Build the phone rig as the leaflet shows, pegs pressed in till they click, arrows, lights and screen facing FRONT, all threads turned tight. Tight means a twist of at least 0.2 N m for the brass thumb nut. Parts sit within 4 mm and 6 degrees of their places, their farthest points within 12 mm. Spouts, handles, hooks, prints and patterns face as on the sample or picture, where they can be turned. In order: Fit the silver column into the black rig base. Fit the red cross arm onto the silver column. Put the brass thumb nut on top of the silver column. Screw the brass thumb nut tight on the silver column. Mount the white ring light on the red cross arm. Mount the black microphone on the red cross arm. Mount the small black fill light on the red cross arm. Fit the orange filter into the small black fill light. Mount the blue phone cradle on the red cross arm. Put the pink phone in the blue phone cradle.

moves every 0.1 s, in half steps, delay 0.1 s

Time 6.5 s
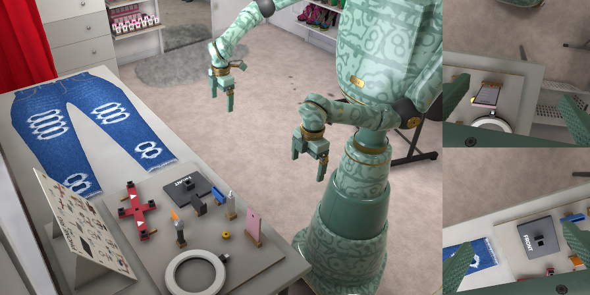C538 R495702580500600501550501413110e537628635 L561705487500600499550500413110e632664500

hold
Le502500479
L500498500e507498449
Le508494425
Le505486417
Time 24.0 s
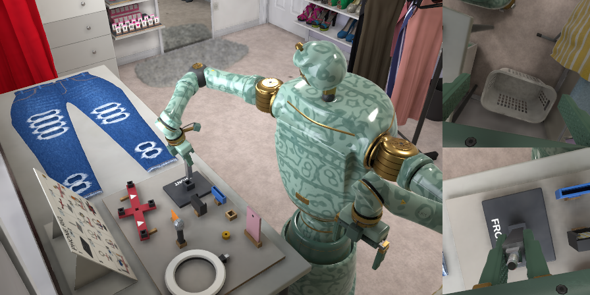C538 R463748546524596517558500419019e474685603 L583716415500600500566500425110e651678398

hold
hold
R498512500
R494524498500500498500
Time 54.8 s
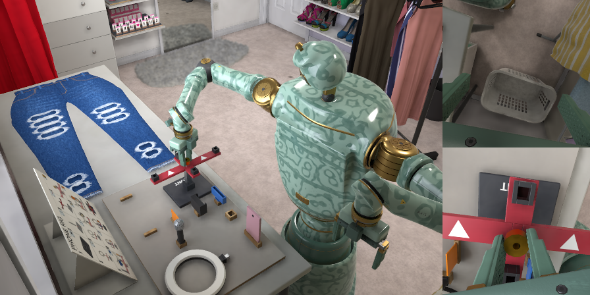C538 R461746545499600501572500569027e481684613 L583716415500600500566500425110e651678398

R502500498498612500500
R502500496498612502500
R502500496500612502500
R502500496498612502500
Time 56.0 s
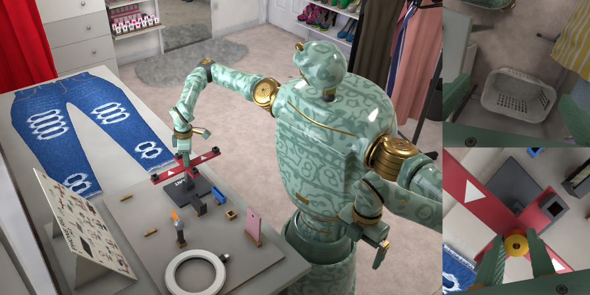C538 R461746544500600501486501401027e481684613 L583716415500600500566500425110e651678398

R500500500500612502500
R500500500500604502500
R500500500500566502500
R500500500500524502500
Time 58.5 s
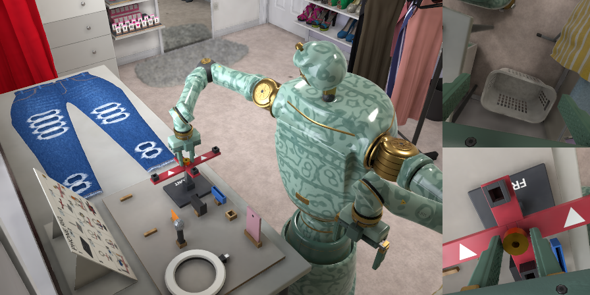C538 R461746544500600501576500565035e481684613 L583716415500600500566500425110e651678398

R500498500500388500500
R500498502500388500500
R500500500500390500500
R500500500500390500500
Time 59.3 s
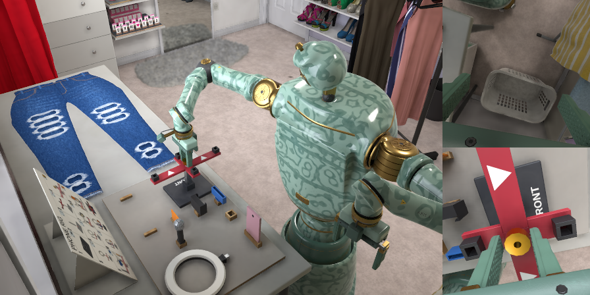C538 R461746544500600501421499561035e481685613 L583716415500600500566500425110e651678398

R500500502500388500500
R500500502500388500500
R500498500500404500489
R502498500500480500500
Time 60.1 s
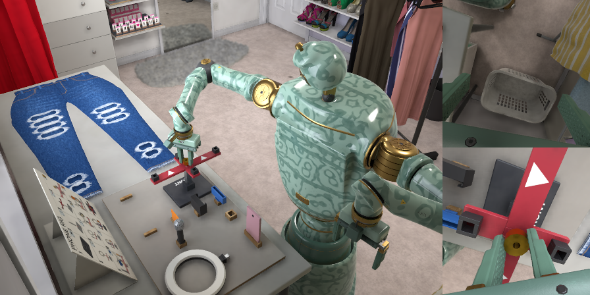C538 R461745544499600501423499564028e481685613 L583716415500600500566500425110e651678398

R502500500498612500500
R502500500498612500500
R502500500500614500500
R502500500500612500500
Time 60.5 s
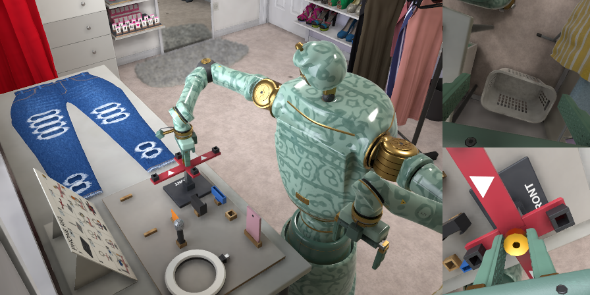C538 R461746544500600501496499600027e482684613 L583716415500600500566500425110e651678398

R502500500500612500500
R502500498500610500500
R502500498500612500500
R502500498500612500500
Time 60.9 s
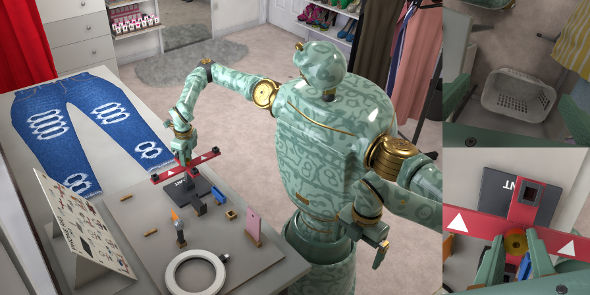C538 R461746545500600501563500578027e482684613 L583716415500600500566500425110e651678398

R502500498500610500500
R502500498500612500500
R502500498500612500500
R502500498500610500500
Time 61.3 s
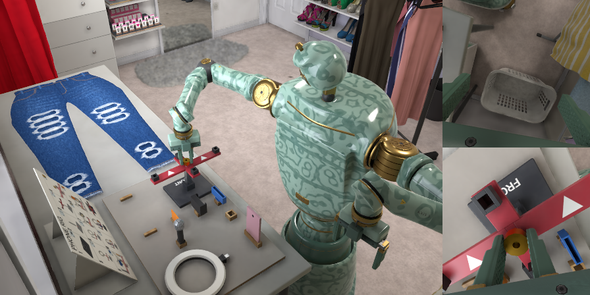C538 R461746545500600501600500506027e482685613 L583716415500600500566500425110e651678398

R502500498500612502500
R502500498500612502500
R500500498500610500500
R500500498500610500500
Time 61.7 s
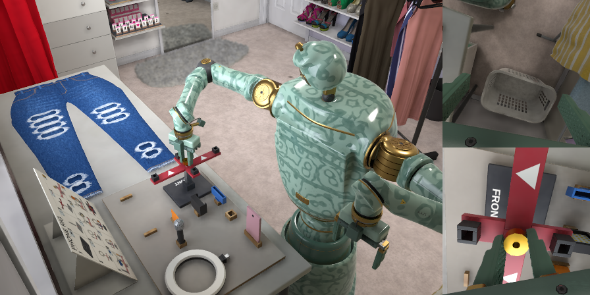C538 R461746545500600501572501431027e481685613 L583716415500600500566500425110e651678398

R500500498500612502500
R500500498500612502500
R500500498500610502500
R500500498500610502500
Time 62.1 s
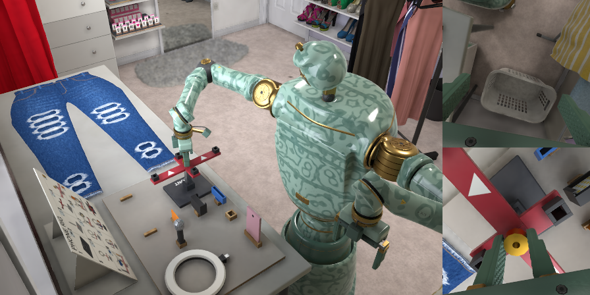C538 R461746544500600501487501401027e481685613 L583716415500600500566500425110e651678398

R500500498500610502500
R500500498498612502500
R500500498498604502500
R500500498500566500500
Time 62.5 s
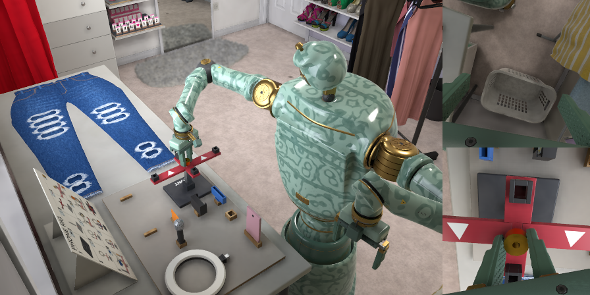C538 R461746544500600501422500437027e481685613 L583716415500600500566500425110e651678398

hold
hold
hold
R500500500498454500510
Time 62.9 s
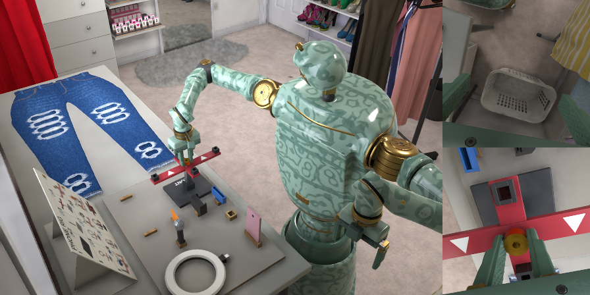C538 R461746544500600501422501438027e481685613 L583716415500600500566500425110e651678398

R500500500498408500508
R500500500500390500500
R502498500500390500500
R502498500500388500500
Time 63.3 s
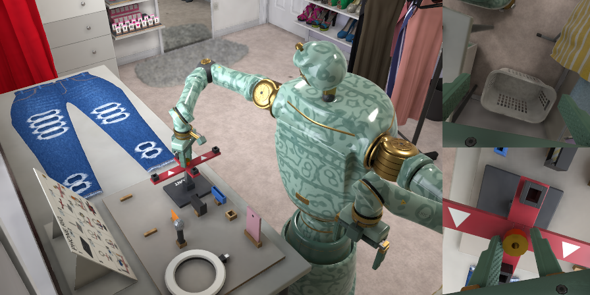C538 R461746544500600501481500402035e482685613 L583716415500600500566500425110e651678398

R500498500500388500500
R500500500500390500500
R500500502500388500500
R500498502500388500500
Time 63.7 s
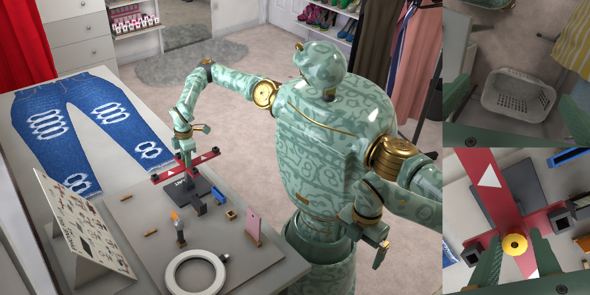C538 R461746544499600500568501426035e482684613 L583716415500600500566500425110e651678398

R500498500500390500500
R500500500502390500500
R502500500502388500500
R502498500500388500500
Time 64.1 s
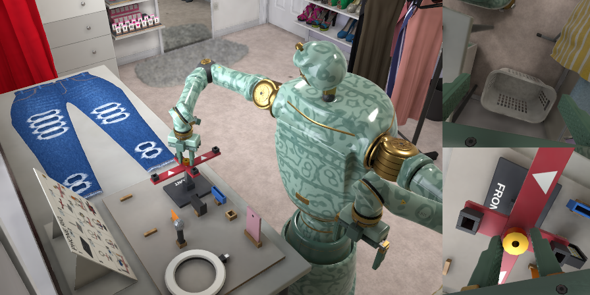C538 R461746544500600501600500500035e481685613 L583716415500600500566500425110e651678398

R500498500500390500500
R500500502500388500500
R500500502500390500500
R500498500500388500500
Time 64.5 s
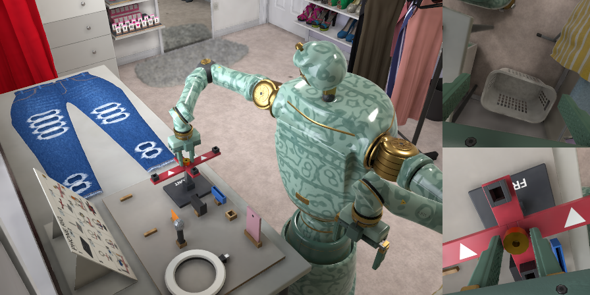C538 R461746544500600501568500573035e482685613 L583716415500600500566500425110e651678398

R502498500500388500500
R502500500500388500500
R500500500500390500500
R500498500500388500500
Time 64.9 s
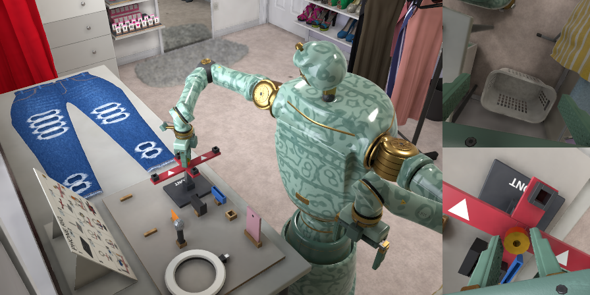C538 R461746544500600501502499600035e482685613 L583716415500600500566500425110e651678398

R500498502500388500500
R500500502500390500500
R500500500500388500500
R500498500500390500500
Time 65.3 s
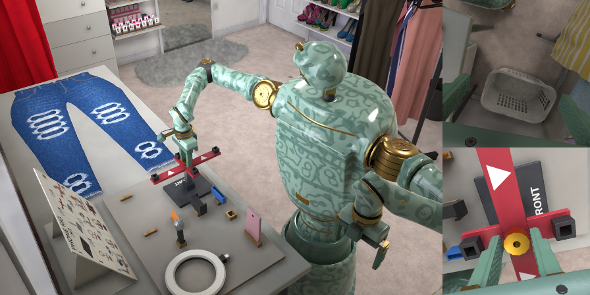C538 R461746544499600501421499561035e482685613 L583716415500600500566500425110e651678398

R502498500500388500500
R502500500500388500500
R500500500500404500489
R500498500500482500500
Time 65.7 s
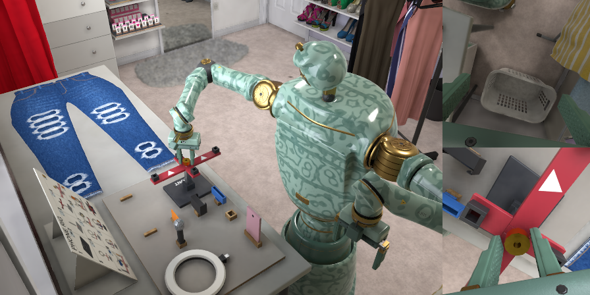C538 R461746544499600501400499495027e482685613 L583716415500600500566500425110e651678398

R502498500500564500500
R502498500500604500500
R502498500500612500500
R502498500500612500500
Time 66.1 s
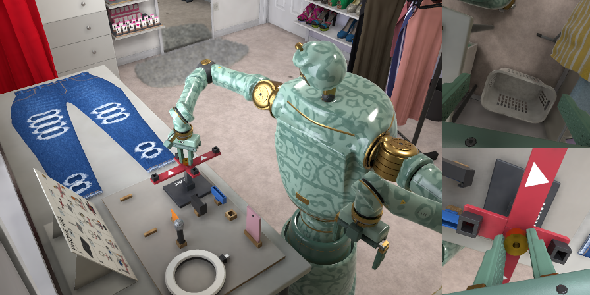C538 R461746544500600501417499556027e481685613 L583716415500600500566500425110e651678398

R502498500500612500500
R502498500500610500500
R502498500500610500500
R502498500500612502500
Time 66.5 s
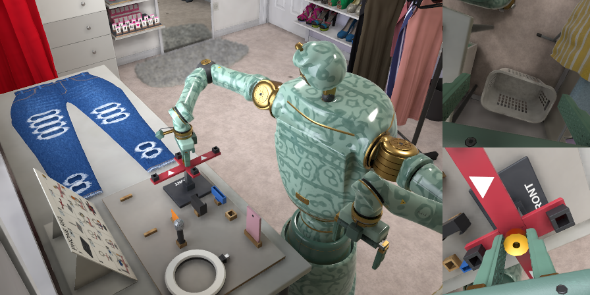C538 R461746544500600501495499600027e481685613 L583716415500600500566500425110e651678398

R502498498500612502500
R502498498500610500500
R502500498500610500500
R502500498500612500500
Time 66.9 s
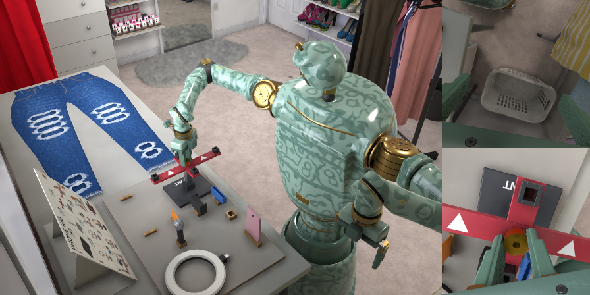C538 R461746545499600501562500578027e482685613 L583716415500600500566500425110e651678398

R502500498498614500500
R502500498498612500500
R502500498500610500500
R502500498500612500500
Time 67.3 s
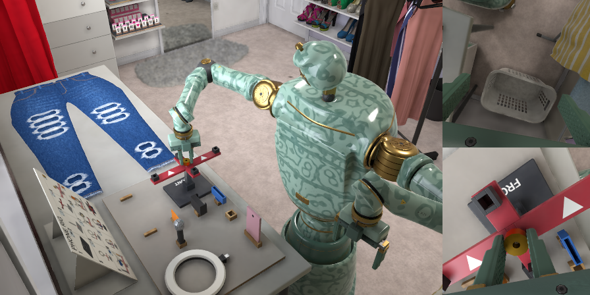C538 R461746545500600501600500506027e482685613 L583716415500600500566500425110e651678398

R502500498498612502500
R500500498498610502500
R500500498500610500500
R500500498500612500500
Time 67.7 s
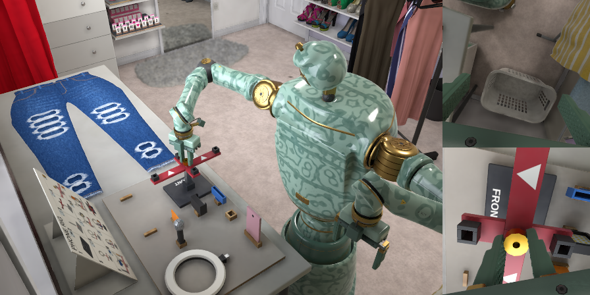C538 R461746545500600501572501431027e482685613 L583716415500600500566500425110e651678398

R500500498500612502500
R500500498500612502500
R500500498500612502500
R500500498500612502500
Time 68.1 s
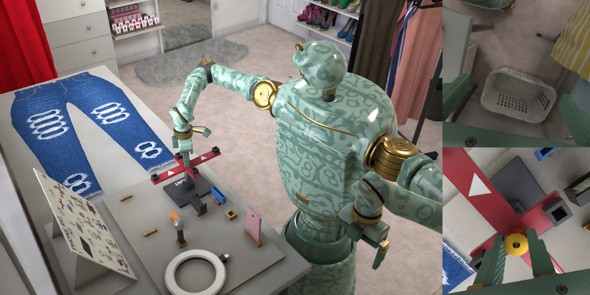C538 R461746544500600501497501400027e481685613 L583716415500600500566500425110e651678398

R500500498500610502500
R500500500500612502500
R500500500500606502500
R500500500500564502500
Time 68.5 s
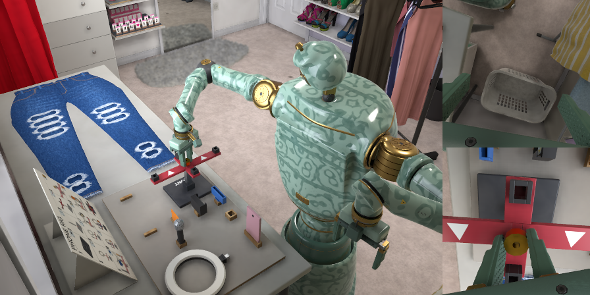C538 R461746544500600501422500438027e481685613 L583716415500600500566500425110e651678398

R500500500500524500500
hold
hold
R500498500500452500510
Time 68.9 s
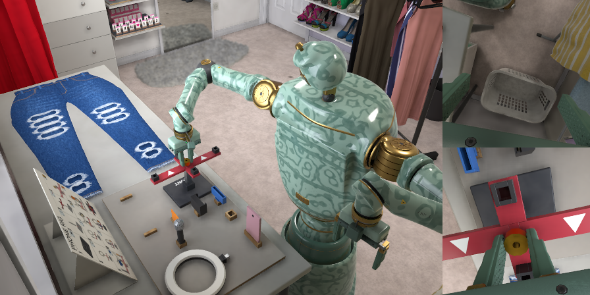C538 R461746544500600501419500441027e481685613 L583716415500600500566500425110e651678398

R500498500500406500508
R500498500500390500500
R502500500500388500500
R502500500500390500500
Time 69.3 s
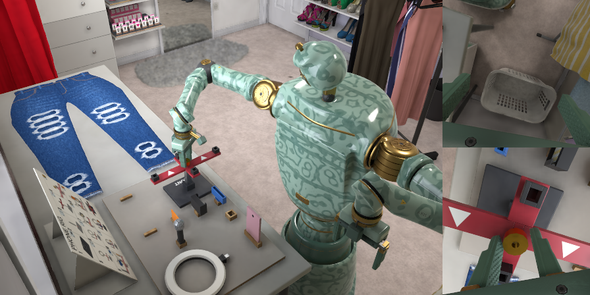C538 R461746544499600501491501400035e481685613 L583716415500600500566500425110e651678398

R500500500500390500500
R500498500500388498500
R500498502500388498500
R500500502500388500500
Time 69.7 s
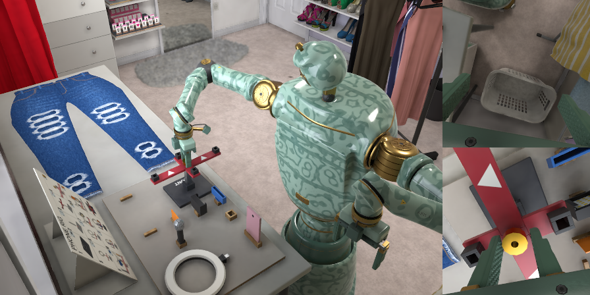C538 R461746544500600500559500419035e482685613 L583716415500600500566500425110e651678398

R500500502500388500500
R502498500500388500500
R500498500500390500500
R500500500500388500500
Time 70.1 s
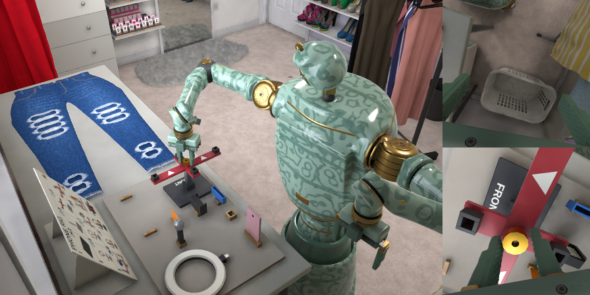C538 R461746544500600500599500490035e482685613 L583716415500600500566500425110e651678398

R500500500500388500500
R502498500500390500500
R502498502500388500500
R500500500500390500500
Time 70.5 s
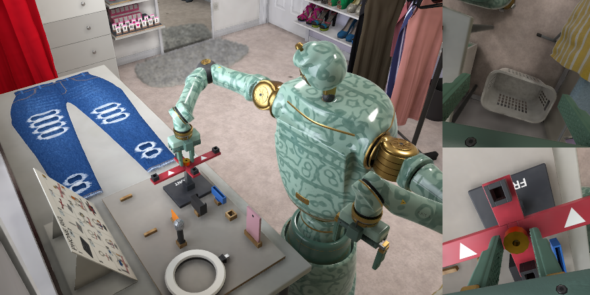C538 R461746544500600501568500574035e482685613 L583716415500600500566500425110e651678398

R500500500500388500500
R500498500500388500500
R500498502500388500500
R502500500500388500500
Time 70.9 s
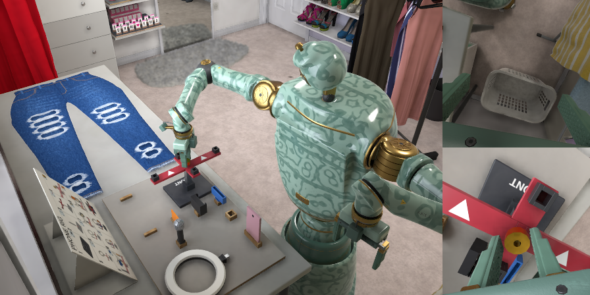C538 R461746544500600501491499600035e481686613 L583716415500600500566500425110e651678398

R502500500500390500500
R500498500500388500500
R500498502500390500500
R500500500500390500500
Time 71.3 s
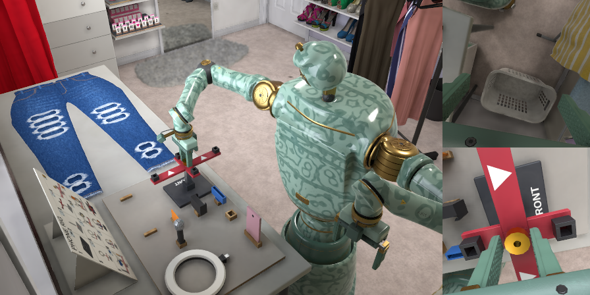C538 R461746544500600501427499569035e481686613 L583716415500600500566500425110e651678398

R500500500500388500500
R500498500500388500500
R500498502500396500500
R500498500500436500500
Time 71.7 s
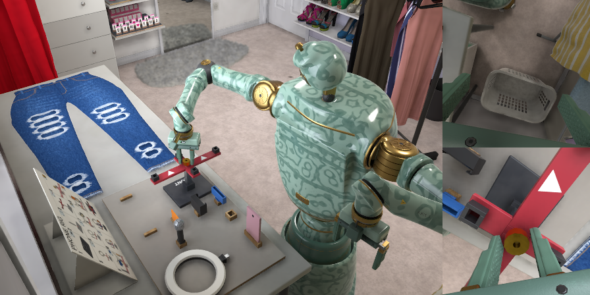C538 R461745544499600501400499495035e482686613 L583716415500600500566500425110e651678398

R502500500500476500500
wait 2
R500498500
hold
R500500500500526500489
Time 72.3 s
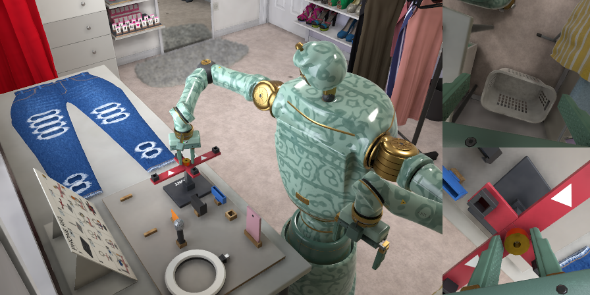C538 R461745544499600501401499484035e482686613 L583716415500600500566500425110e651678398

R500500500500570500500
R500500500500600500500
R502498500500608500500
R502498500498612500500
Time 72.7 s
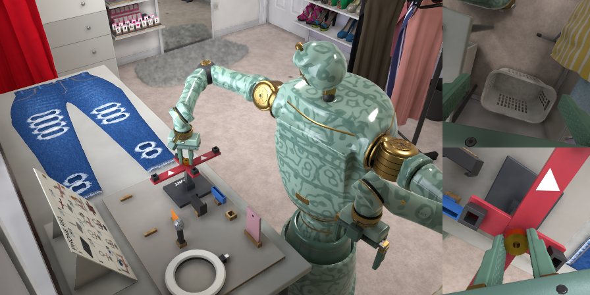C538 R461746544499600501407499537027e481686613 L583716415500600500566500425110e651678398

R502498500498612500500
R502498500500612500500
R502498500500610500500
R504500500500612500500
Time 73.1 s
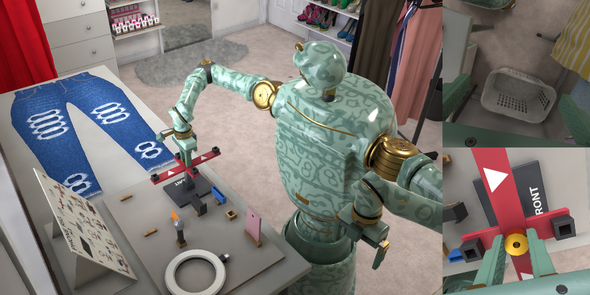C538 R461746544500600501464499593027e482685613 L583716415500600500566500425110e651678398

R504500500500612500500
R504500498500612500500
R504500498500612500500
R504500498500612500500
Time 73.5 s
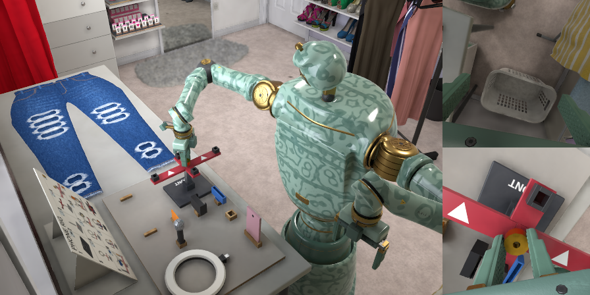C538 R461746545500600501554500584027e482685613 L583716415500600500566500425110e651678398

R502500498500612500500
R502500498500612500500
R502500498500612502500
R502500496500612502500
